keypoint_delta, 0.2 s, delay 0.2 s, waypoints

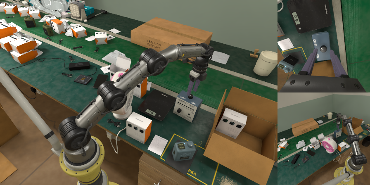R 303 622 698, 0 100 0, 78 0 63, 43. Camera 1552, 2 68 74, 100 -3 0

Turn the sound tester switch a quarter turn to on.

R502522498508500506493501492
